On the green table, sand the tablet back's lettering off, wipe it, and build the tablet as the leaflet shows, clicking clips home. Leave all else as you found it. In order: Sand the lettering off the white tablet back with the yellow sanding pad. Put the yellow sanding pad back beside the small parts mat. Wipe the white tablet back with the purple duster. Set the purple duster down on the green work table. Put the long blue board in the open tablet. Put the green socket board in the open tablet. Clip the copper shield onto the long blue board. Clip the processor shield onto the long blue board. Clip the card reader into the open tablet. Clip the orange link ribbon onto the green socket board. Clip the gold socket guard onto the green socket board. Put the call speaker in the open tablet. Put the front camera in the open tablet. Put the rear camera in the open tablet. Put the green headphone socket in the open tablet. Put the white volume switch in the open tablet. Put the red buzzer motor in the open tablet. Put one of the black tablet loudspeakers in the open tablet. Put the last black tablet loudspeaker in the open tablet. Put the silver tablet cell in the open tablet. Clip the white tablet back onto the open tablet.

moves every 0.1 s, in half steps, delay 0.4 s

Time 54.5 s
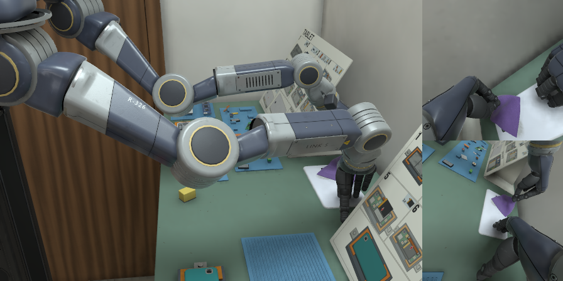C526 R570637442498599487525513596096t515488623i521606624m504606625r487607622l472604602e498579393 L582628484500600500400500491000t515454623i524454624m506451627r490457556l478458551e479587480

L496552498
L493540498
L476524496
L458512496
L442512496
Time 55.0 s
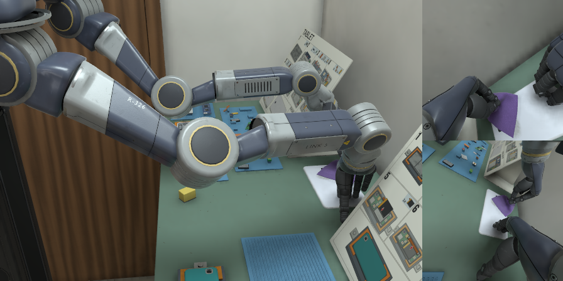C526 R570637442498599487525514596096t515488623i521606624m504606625r487607622l472604602e498578393 L582634484500600500400500490000t515454623i524454624m506451627r490457556l478458551e478589481

L435510494e448540484
L437510493
L447510489
Rm500496502 L474510485
L505510481
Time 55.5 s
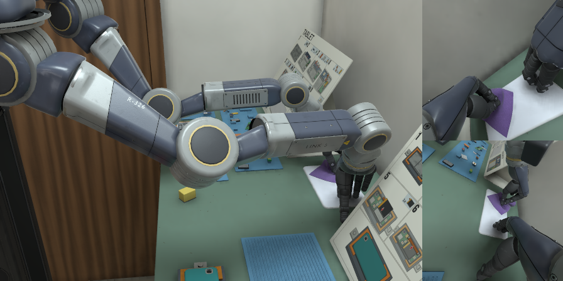C526 R570637442498599487525514596096t515488623i521606624m504607625r487607622l472604602e498578393 L574638483501600500400501490000t515454623i524454624m506451627r490457556l478458551e470596479

L533510486
L551510496
L561508504
L560504507
L552490506
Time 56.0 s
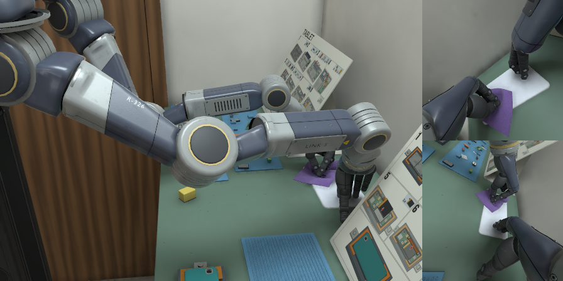C526 R570637442498599486525514596096t515488623i521606624m504606625r487607622l472604602e498578393 L566638480501600500400501490000t515455623i524454624m506452626r490457556l478458551e463601477

Rm500496502 L542472504
L532446497
L519430489
L513432481
L509448480
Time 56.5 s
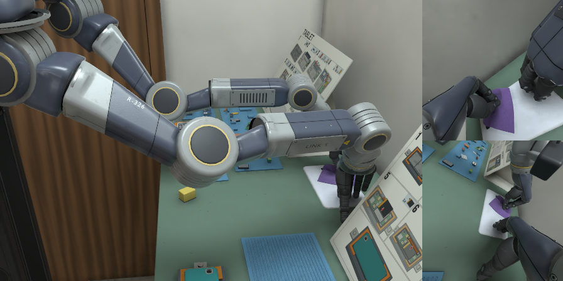C526 R570637442498599487525513596096t515488623i521606624m504606625r487607622l472604602e498578393 L580638480499600500400499490000t515453623i524454624m506455625r490457556l478458551e477590480

L504472486
hold
L500500500
hold
hold
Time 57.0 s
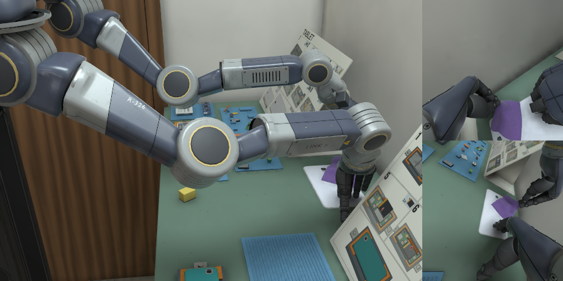C526 R570637442498599487525513596096t515488623i521606624m504606625r487607622l472604602e498578393 L586623477500600500400500490000t515453622i524454624m506455625r490457556l478458551e483581479

hold
hold
hold
hold
Lt505469481
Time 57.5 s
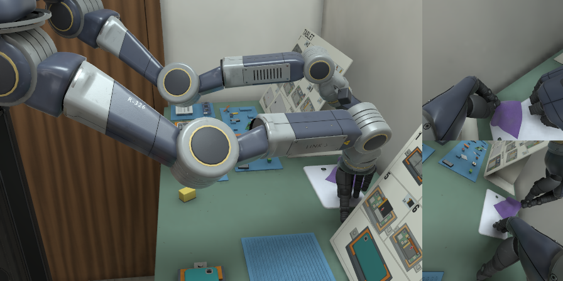C526 R570637442498599487525513596096t515488623i521606624m504606625r487607622l472604602e498578393 L586622476500600500400500490000t515453622i524454624m506455625r490457556l478458551e483580478

Rm499497502
hold
hold
hold
hold
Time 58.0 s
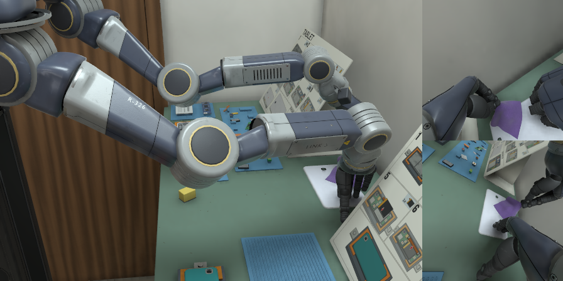C526 R570637442498599487525513596096t515488623i521606624m504606625r487607622l472604602e498578393 L587622476500600500400500490000t515453622i524454624m506455625r490457556l478458551e483580478

hold
hold
hold
hold
Rm500497501
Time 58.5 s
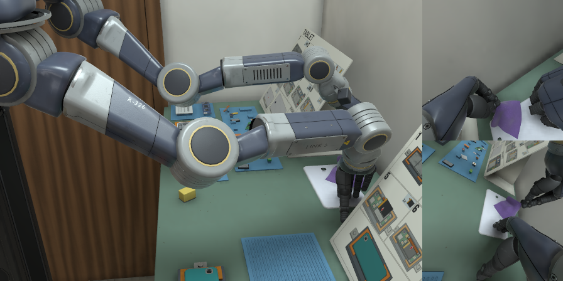C526 R570637442498599487525513596096t515488623i521606624m504606625r487607622l472604602e498578393 L586622476500600500400500490000t515453622i524454624m506455625r490457556l478458551e483580478

hold
L487500497
L465500490
L440500477e452544467
L415500466e431556461
L398500462
Rm499497502 L393502459t500506502i500498501m500496501
L393502459i500496501m500494501r500502504l501502503
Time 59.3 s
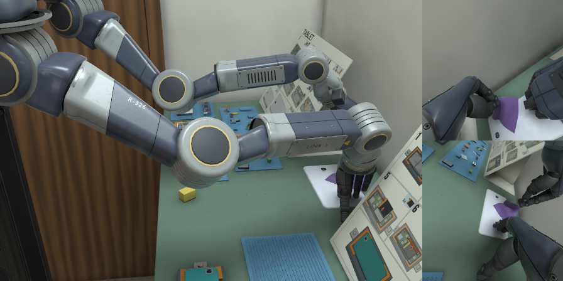C526 R570637442498599487525513596096t515488623i521606624m504606625r487607622l472604602e498578393 L582622475500600500400500490000t515453622i524454624m506455625r490457556l478458551e480583477

L392502460r500502506l501502505
L403504464t502485494i497508496m500506495r500501504l501501504
L420514470t503478489i496512494m499511493r500499497l500499498
L444524479t502487493i497508496m499507496r500499497l500499498
L469534487t501497498i498503499m498502499r500499497l500499498
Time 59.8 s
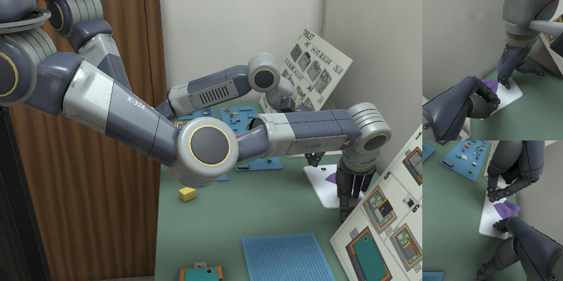C526 R570637442498599487525514596096t515488623i521606624m504607625r487607622l472604602e498578393 L554621464501600500400501490000t515455623i525450626m506451625r490458558l478459553e459600469

L485542494t500504500i499500500m498498501r500499497l500499498
Rm500496502 L493548498r500499498e482510510
L497552500i500501500r500500501l501501500e484508508
L500550500r500501503l501501502
L501538502l501501503
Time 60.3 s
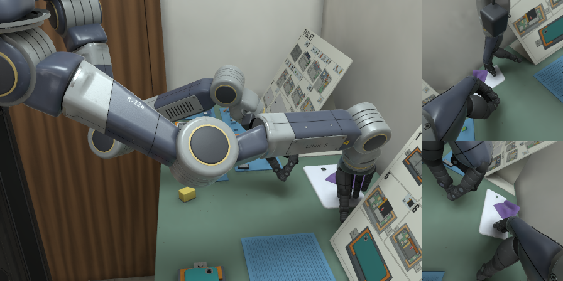C526 R570637442498599487525514596096t515488623i521606624m504607625r487607622l472604602e498578393 L538627457500600500400500490000t516453622i525449625m505452624r490458558l478459553e444609473

Lr500501502
L498504501t500502500
hold
hold
L501474502t500503501i500499500m500497501r500500501l500500501
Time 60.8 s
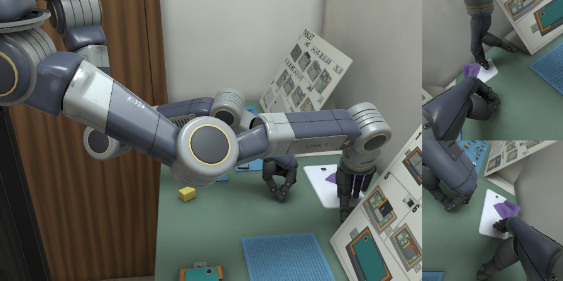C526 R570637442498599487525514596096t515488623i521606624m504606625r487607622l472604602e498578393 L538639457500600500400500490000t516455622i525449626m505451625r490458559l479459554e440611476

L508450504t500514503i502489502m499485503r500500502l500500502
L532450517t500527503i501475502m499477502r500501505l500500503
L559462534t500529501i501477500m500476500l500500502
Rm500496502 L582472549i498480499m501481499r500501503l500500502
L596476556t500509499i498490498r500500502
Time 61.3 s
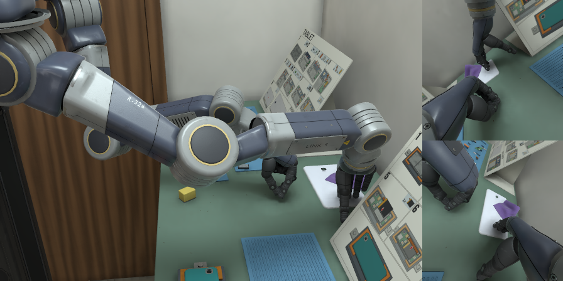C526 R570637442498599487525514596096t515488623i521606624m504606625r487607622l472604602e498578393 L538635457500600500400500490000t516457622i525448626m505449625r490459560l479460555e440611476

L601476559m501495499
L602476558i499499499l500501501
L603480552t500500501
L601488546t499499501i499501500m501501500e584430524
L591506528l501500501
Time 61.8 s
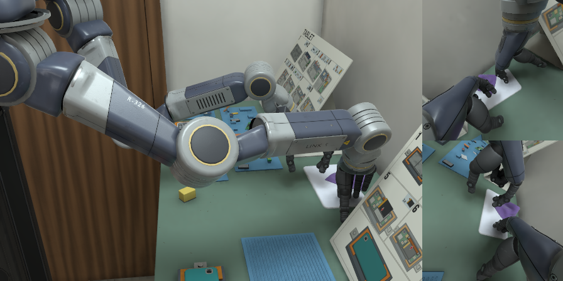C526 R570637442498599487525513596096t515488623i521606624m504606625r487607622l472604602e498578393 L558626469499600500400499490053t516487624i525419626m505419626r490460566l478460558e456602471

Rm500497502 L576528507
L546548499l501500501
L517558499
L503556497
L499546498
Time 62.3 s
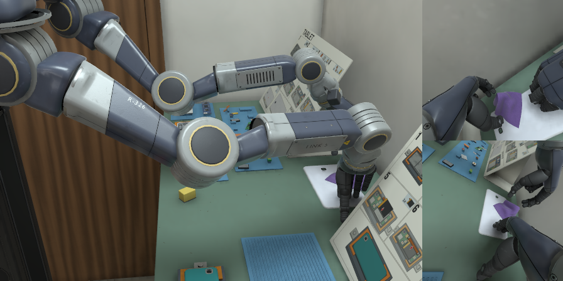C526 R570637442498599487525513596096t515488623i521606624m504606625r487607622l472604602e498578393 L584624480499600500400499491052t515487624i524420626m506420625r490460566l479461559e480585477

L497532500
L497522500
Rm499497502
L497506500
Lt501499500
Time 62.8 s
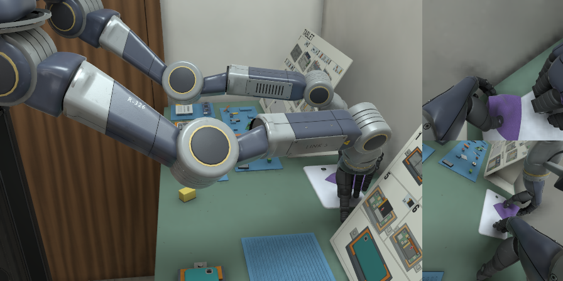C526 R570637442498599487525513596096t515488623i521606624m504606625r487607622l472604602e498578393 L588638480500600500400500490052t515487624i524420626m506420625r490459566l479461560e485581483

hold
Rm500497501 Lt501496500i500504500m500505500
L498504501t501495500i500505500
Li500505500m500505500
L497502500i500505500m500505500
Lt500495500i500505500m500505500
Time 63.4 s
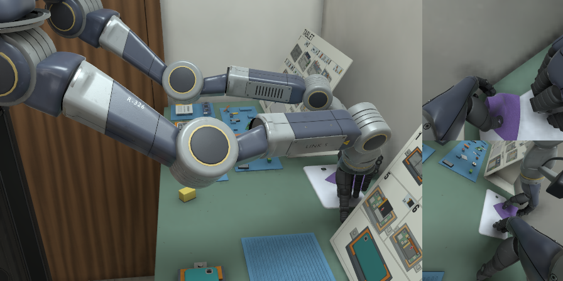C526 R570637442498599487525513596096t515488623i521606624m504606626r487607622l472604602e498578393 L588639480500600500400500490052t514487624i524420626m506420625r490459566l479461560e485581484

Lt500495500i500506500m500505500
Li500506500m500505500
Lt501495500i500506500m500505500
Lt501494500i500506500m500505500
Li500506500m500506500
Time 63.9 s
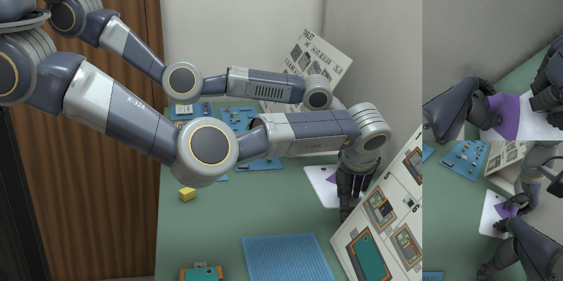C526 R570637442498599487525513596096t515488623i521606624m504606625r487607622l472604602e498578393 L588639479500600500400500490040t514484624i524428626m506429625r490459566l479461560e484581484

Lt501494500i500506500m500506500
Lt500493500i500506500m500506500
Rm500497502 L500502500t500493500i500506500m500506500
Lt500492500i500506500m500506500
Lt501492500i500507500m500506500
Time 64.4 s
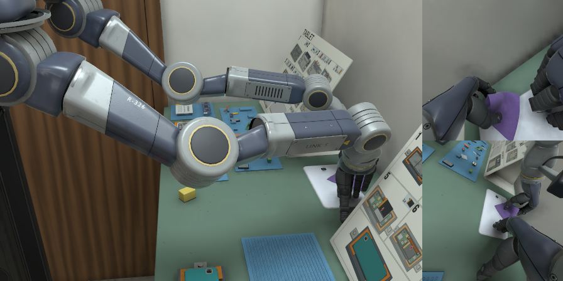C526 R570637442498599487525514596096t515488623i521606624m504606625r487607622l472604602e498578393 L588639479500600500400500490027t515479625i524438626m506437626r490459566l479461560e484581483

L498502501t501492499i500507499m500506499
Lt500491499i500508498m500506499
L498502501t500492499m500506499
Lm500505500
Lt501490497i498503499m499504498l500500499
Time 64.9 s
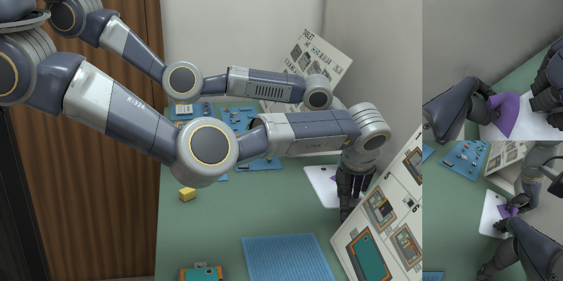C526 R570637442498599487525514596096t515488623i521606624m504607625r487607622l472604602e498578393 L588639479500600500400500490010t515471625i524447626m506446626r490459566l479461560e485581484

Lt503474490i495511495m498511493r500500497l500500498
Lt505461482i493518491m498517489l500500497
Lt506459479i493520489m499519488r500500497
Lt506459479r500500497l501500498
Li493520490r500500497l501499498
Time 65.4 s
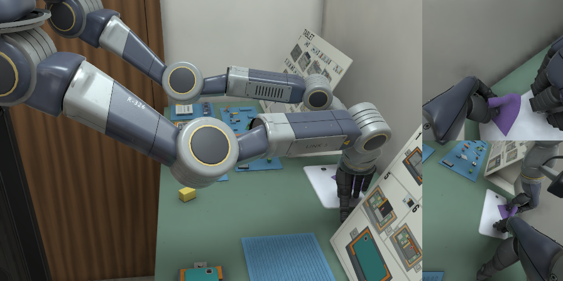C526 R570637442498599487525513596096t515488623i521606624m504607625r487607622l472604602e498578393 L588639479500600500400500490001t515467625i524451625m506451626r490460566l479461559e485581484

Li492519490r500500497l501499498
Lt505459479r500500497l500500498
Ll500500498
Lm498520487r500499497l500500498
Ll500499498
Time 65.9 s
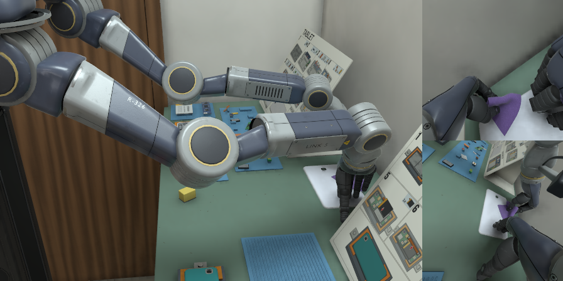C526 R570637442498599487525513596096t515488623i521606624m504606625r487607622l472604602e498578393 L588639479500600500400500490000t515466625i524452625m506451626r490460561l479460555e484581484

hold
Lr499499499l500499499
Lr499499499l500499499
L498490501
L498474501r500499499
L500450500
L499430498
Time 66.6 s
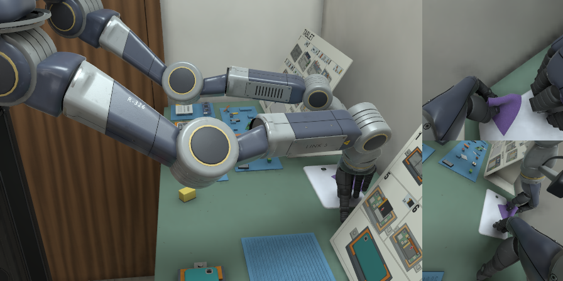C526 R570637442498599487525513596096t515488623i521606624m504606625r487607622l472604602e498578393 L588639479500600500400500490000t515466625i525452625m506451626r490459557l479459552e484581483

L492424499
Rm499497501 L482430500
L453448500
L422470500
L400488492
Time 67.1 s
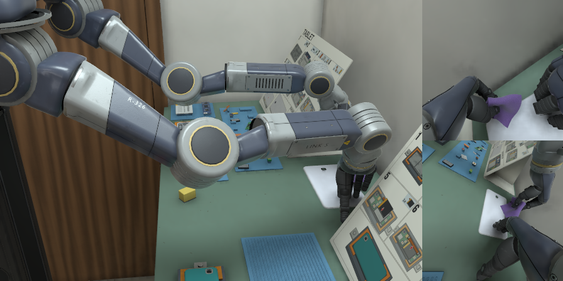C526 R570637442498599487525513596096t515488623i521606624m504606625r487607622l472604602e498578393 L588629479500600500400500490000t515466625i525452625m506451626r490457556l478458551e484580481

L391498484e420564473
L392506467
Rm500497502 L398508449
L404510434
L410510426
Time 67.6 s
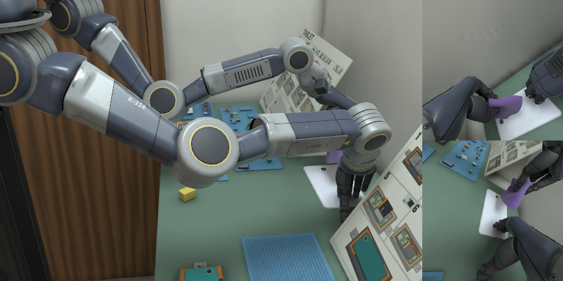C526 R570637442498599487525514596096t515488623i521606624m504606625r487607622l472604602e498578393 L573617478501600500400501490000t515466625i525452625m506451626r490457556l478458551e473591474

L426510436
L445508452
Rm500496503 L467506473t506458479
hold
hold
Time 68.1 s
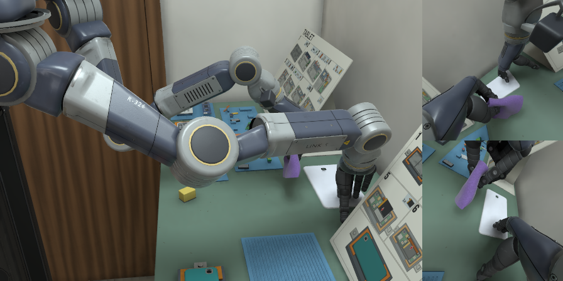C526 R570637442498599487525514596096t515488623i521606624m504607625r487607622l472604602e498578393 L545618464501600500400501491000t515466625i525452625m506451626r490457556l478458551e451604470

hold
Lm497521487
Rm500497501
Lt505458478
hold
